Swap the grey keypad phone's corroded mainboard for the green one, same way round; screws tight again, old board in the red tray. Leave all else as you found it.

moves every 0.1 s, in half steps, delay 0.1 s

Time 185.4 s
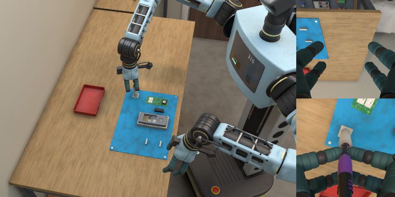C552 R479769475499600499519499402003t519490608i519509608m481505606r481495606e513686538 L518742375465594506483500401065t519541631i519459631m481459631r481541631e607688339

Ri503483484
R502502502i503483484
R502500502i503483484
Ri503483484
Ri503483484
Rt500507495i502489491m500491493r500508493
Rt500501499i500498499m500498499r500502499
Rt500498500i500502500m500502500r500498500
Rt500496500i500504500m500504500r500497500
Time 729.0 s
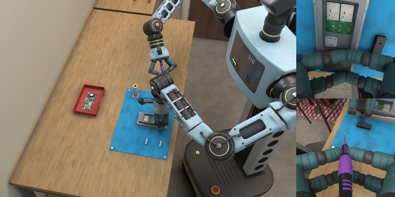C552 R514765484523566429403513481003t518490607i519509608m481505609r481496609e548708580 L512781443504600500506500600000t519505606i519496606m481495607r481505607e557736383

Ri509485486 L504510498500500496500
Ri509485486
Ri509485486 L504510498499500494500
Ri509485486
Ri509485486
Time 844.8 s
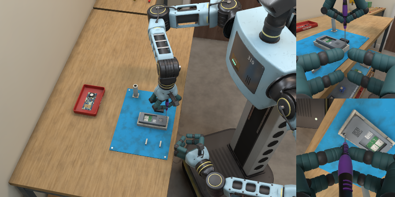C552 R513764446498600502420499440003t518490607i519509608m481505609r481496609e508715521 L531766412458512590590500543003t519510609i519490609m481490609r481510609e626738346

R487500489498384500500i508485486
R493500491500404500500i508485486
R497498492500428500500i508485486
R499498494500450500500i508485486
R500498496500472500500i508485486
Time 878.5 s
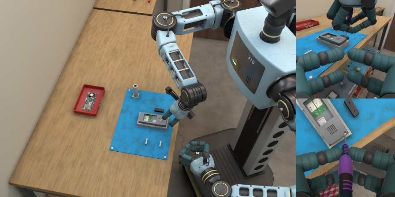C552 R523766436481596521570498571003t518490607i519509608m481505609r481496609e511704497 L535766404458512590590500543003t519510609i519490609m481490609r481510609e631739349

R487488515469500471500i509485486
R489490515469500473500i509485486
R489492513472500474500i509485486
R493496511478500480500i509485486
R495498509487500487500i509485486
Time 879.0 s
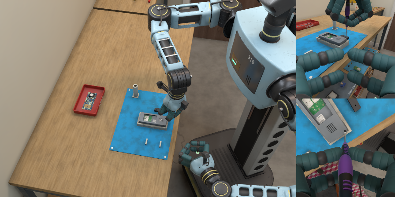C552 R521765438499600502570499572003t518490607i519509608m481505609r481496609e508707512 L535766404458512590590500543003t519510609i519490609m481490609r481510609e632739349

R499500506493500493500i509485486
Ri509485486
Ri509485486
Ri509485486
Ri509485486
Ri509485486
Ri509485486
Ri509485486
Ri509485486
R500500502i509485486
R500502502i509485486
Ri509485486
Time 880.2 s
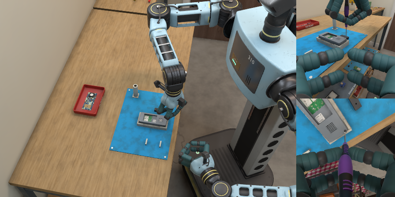C552 R521765438502600499570499572003t518490607i519509608m481505609r481496609e508708514 L535766404458512590590500543003t519510609i519490609m481490609r481510609e632739349

R500502502i509485486
R500502504i509485486
Ri509485486
R500500504i509485486
Ri509485486
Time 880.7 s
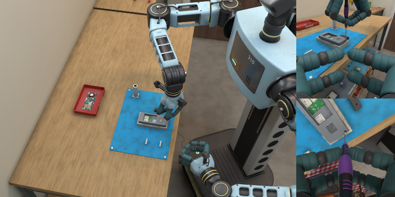C552 R521765438502600499570499572003t518490607i519509608m481505609r481496609e508708515 L535766404458512590590500543003t519510609i519490609m481490609r481510609e632739349

Ri509485486
R500500504i509485486
Ri509485486
Ri509485486
Ri509485486
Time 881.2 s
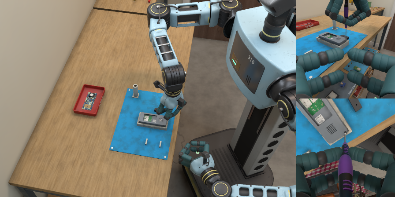C552 R520766438502600499570499572003t518490607i519509608m481505609r481496609e508708515 L535766404458512590590500543003t519510609i519490609m481490609r481510609e632739349

R500498502i509485486
Ri509485486
Ri509485486
Ri509485486
Ri509485486
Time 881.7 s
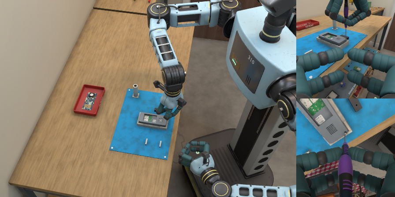C552 R520765438502600499570499572003t518490607i519509608m481505609r481496609e508708515 L535766404458512590590500543003t519510609i519490609m481490609r481510609e631739349

Ri509485486
R502500504i509485486
Ri509485486
Ri509485486
Ri509485486
Ri509485486
Ri509485486
R500498504i509485486
Ri509485486
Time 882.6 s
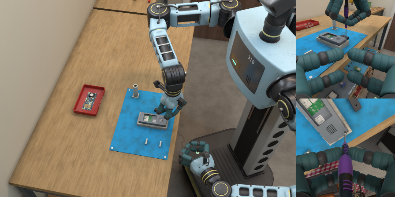C552 R520766439502600499570499572003t518490607i519509608m481505609r481496609e508708515 L535766404458512590590500543003t519510609i519490609m481490609r481510609e632739349

Ri509485486
Ri509485486
Ri509485486
Ri509485486
Ri509485486
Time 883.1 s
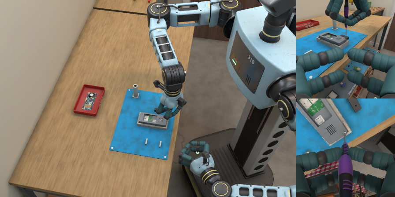C552 R520765439502600499570499572003t518490607i519509608m481505609r481496609e508708515 L535766404458512590590500543003t519510609i519490609m481490609r481510609e632739349

Ri509485486
Ri509485486
Ri509485486
Ri509485486
R502496502i509485486
R502494504500496500500i509485486
R503492506500486500500i509485486
R503494508500464500500i509485486
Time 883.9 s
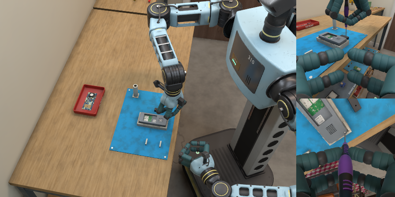C552 R520765439502600499568499573003t518490607i519509608m481505609r481496609e508708515 L535766404458512590590500543003t519510609i519490609m481490609r481510609e632739349

R505494514500426500500i509485486e499488508
R508494519500392500500i509485486
R506494524500368500500i509485486
R502494526500358500500i509485486
R498496526500354500500i509485486
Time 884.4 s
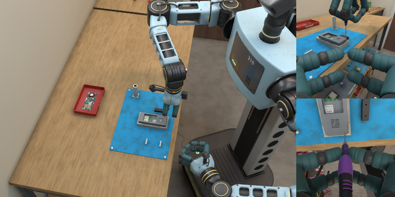C552 R521764442502600501505499600003t518490607i519509608m481505609r481496609e508706517 L535766404458512590590500543003t519510609i519490609m481490609r481510609e632739348

R492496525500354500500i509485486
R488496523500354500500i509485486
R486496521500354500500i509485486
R483498518500354500500i509485486
R481498514500354500500i509485486
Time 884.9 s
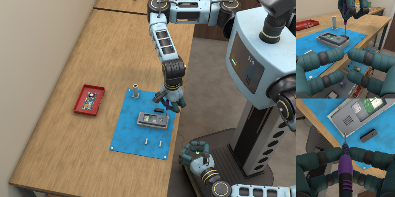C552 R519763446500600502418499557003t518490607i519509608m481505609r481496609e508706521 L535766404458512590590500543003t519510609i519490609m481490609r481510609e632739348

R477498510500354500500i509485486
R476498506500354500500i509485486
R476500500500354500500i509485486e500494504
R478500496500354500500i509485486e500494500
R479500492500354500500i509485486e499494494
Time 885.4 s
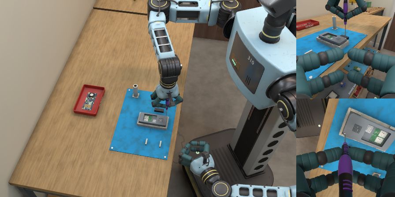C552 R514763447498600502408499460003t518490607i519509608m481505609r481496609e508705522 L535766404458512590590500543003t519510609i519490609m481490609r481510609e632739348

R483500487500354500500i509485486
R488498483500354500500i509485486
R492498483500368500500i509485486
R495498488500408500500i509485486
Ri509485486
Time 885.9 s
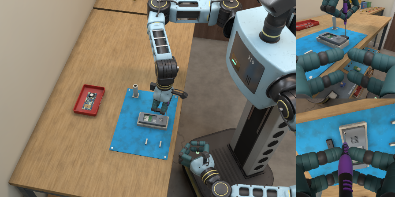C552 R511763444498600500478499403003t518490607i519509608m481505609r481496609e508705520 L535766404458512590590500543003t519510609i519490609m481490609r481510609e632739348

Ri509485486
Ri509485486
R502500504500498500500i509485486
Ri509485486
Ri509485486
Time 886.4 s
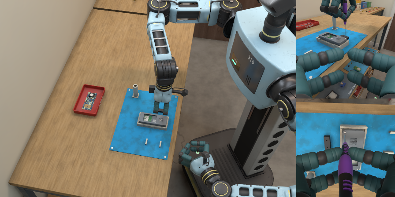C552 R511763443498600500486499401003t518490607i519509608m481505609r481496609e508705520 L535766404458512590590500543003t519510609i519490609m481490609r481510609e632739348

Ri509485486
R502502502i509485486
R504504502i509485486
R504508502498500500500i509485486
R504508502i509485486
R502508502i509485486
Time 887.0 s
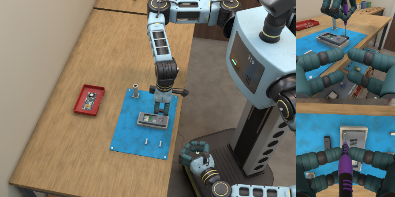C552 R511764443498600499486499401003t518490607i519509608m481505609r481496609e508706520 L535766404458512590590500543003t519510609i519490609m481490609r481510609e632739348

R502506502i509485486
R500506502i509485486
R500506502i509485486
Ri509485486
Ri509485486
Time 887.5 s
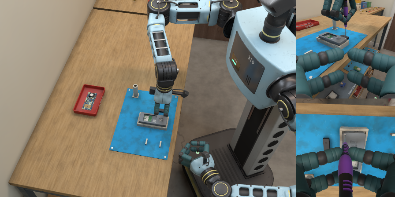C552 R511766443498600499486499401003t518490607i519509608m481505609r481496609e508706520 L535766404458512590590500543003t519510609i519490609m481490609r481510609e632739348

Ri509485486
Ri509485486
Ri509485486
Ri509485486
R502502504500514500500i509485486
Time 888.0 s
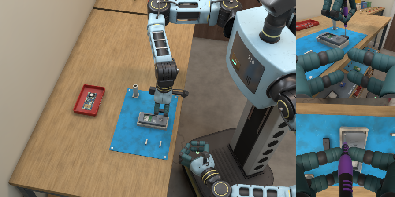C552 R511766443498600499486499401003t518490607i519509608m481505609r481496609e508706520 L535766404458512590590500543003t519510609i519490609m481490609r481510609e632739348

R505502512500554500500i509485486
R508502517500596500500i509485486
R512502521500628500500i509485486
R514502521502642500500i509485486
R518502519502646500500i509485486
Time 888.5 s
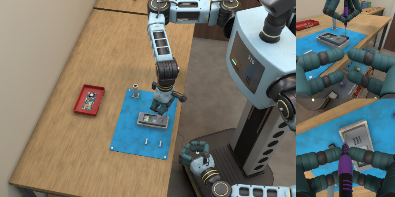C552 R513766446498600500432499427003t518490607i519509608m481505609r481496609e508707522 L535766404458512590590500543003t519510609i519490609m481490609r481510609e632739348

R521502514502648500500i509485486e500500500
R525502510500648500500i509485486e500496500
R525502506500648500500i509485486e500498498
R524502500500648500500i509485486
R524502496502648500500i509485486
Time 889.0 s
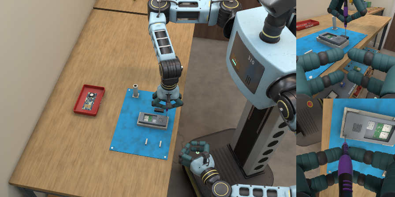C552 R517766447499600502402499519003t518490607i519509608m481505609r481496609e508707522 L535766404458512590590500543003t519510609i519490609m481490609r481510609e632739348

R521502492502648500500i509485486
R519502488502646500500i509485486
R517502484500646500500i509485486
R513502485500634500500i509485486
R509502489500594500500i509485486
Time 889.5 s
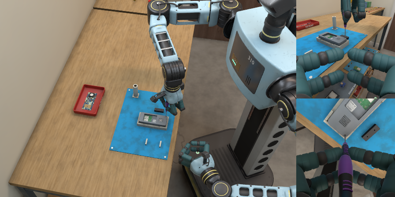C552 R520766444501600502463499593003t518490607i519509608m481505609r481496609e508708519 L535766404458512590590500543003t519510609i519490609m481490609r481510609e632739348

Ri509485486
Ri509485486
R502502502500506498500i509485486
Ri509485486
Ri509485486
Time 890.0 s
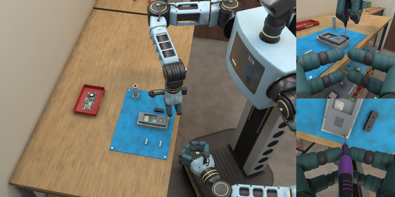C552 R521766443502600501485499599003t518490607i519509608m481505609r481496609e508709519 L535766404458512590590500543003t519510609i519490609m481490609r481510609e632739348

R502502502500502500500i509485486
R502502498500532500500i509485486
R501502490500576500500i509485486
R499502484500616500500i509485486
R494502482500636500500i509485486
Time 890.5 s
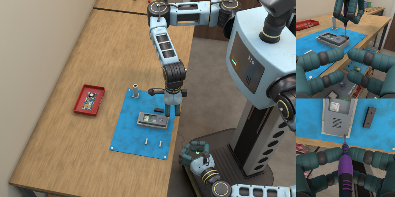C552 R521766442502600501516499599003t518490607i519509608m481505609r481496609e508709517 L535766404458512590590500543003t519510609i519490609m481490609r481510609e632739348

R490502483500644500500i509485486
R489502485500646498500i509485486
R485502487498648498500i509485486
R483502491498648500500i509485486e500498498
R480502496500648500500i509485486
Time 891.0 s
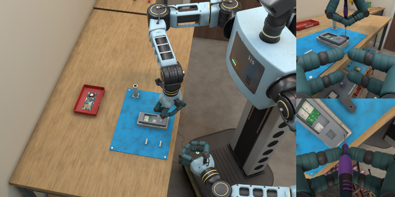C552 R518766439502600498592499540003t518490607i519509608m481505609r481496609e508710516 L535766404458512590590500543003t519510609i519490609m481490609r481510609e632739348

R478502500500648500500i509485486
R478502504500648500500i509485486
R479502508500648500500i509485486
R481502514500648500500i509485486
R483502518500646500500i509485486
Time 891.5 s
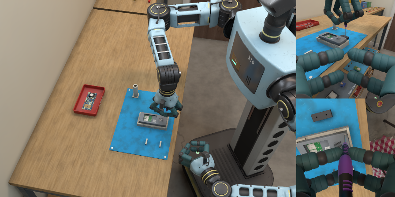C552 R514766439499600498582499443003t518490607i519509608m481505609r481496609e508710517 L535766404458512590590500543003t519510609i519490609m481490609r481510609e632739348

R487502515500616500500i509485486
R493502511498572500500i509485486
Ri509485486
Ri509485486
Ri509485486
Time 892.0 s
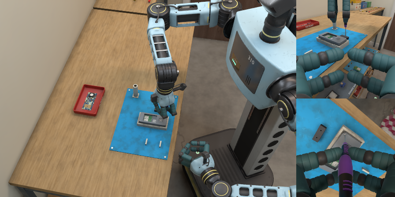C552 R512766440498600498543499410003t518490607i519509608m481505609r481496609e508711518 L535766404458512590590500543003t519510609i519490609m481490609r481510609e632739348

Ri509485486
Ri509485486
Ri509485486
R500500504i509485486
R500498504i509485486
R502496504i509485486
R502494502i509485486
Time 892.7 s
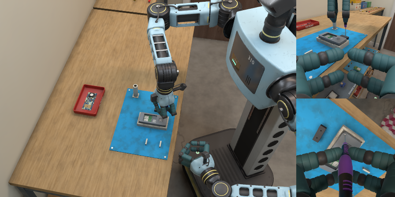C552 R512765441498600498543498410003t518490607i519509608m481505609r481496609e508711519 L535766404458512590590500543003t519510609i519490609m481490609r481510609e632739348

Ri509485486
Ri509485486
Ri509485486
Ri509485486
Ri509485486
Ri509485486
Ri509485486
R500496504i509485486
R502494502500490500500i509485486
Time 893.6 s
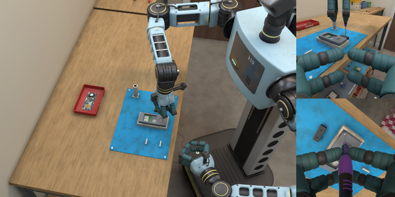C552 R512765440498600498543499410003t518490607i519509608m481505609r481496609e508710518 L535766404458512590590500543003t519510609i519490609m481490609r481510609e632739348

R502494500500476500500i509485486
R508496495500442500500i509485486
R511498491500402500500i509485486
R517496488500370500500i509485486
R521496490500354500500i509485486
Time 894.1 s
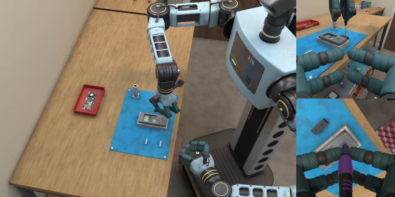C552 R513764439500600497578499437003t518490607i519509608m481505609r481496609e508710517 L535766404458512590590500543003t519510609i519490609m481490609r481510609e632739348

R524496494500348500500i509485486
R524496498500346500500i509485486
R524496504498346500500i509485486
R523496510498346500500i509485486
R521496514498346500500i509485486
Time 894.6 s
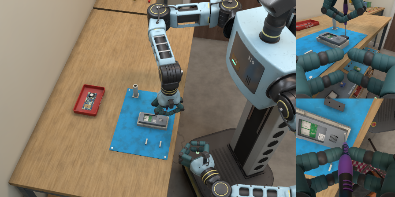C552 R518763438502600498593499538003t518490607i519509608m481505609r481496609e508710516 L535766404458512590590500543003t519510609i519490609m481490609r481510609e632739348

R520496518500346500500i509485486e499492510
R516498523500346500500i509485486e499488512
R512498525500346500500i509485486
R506498526500346500500i509485486
R500498526500346500500i509485486
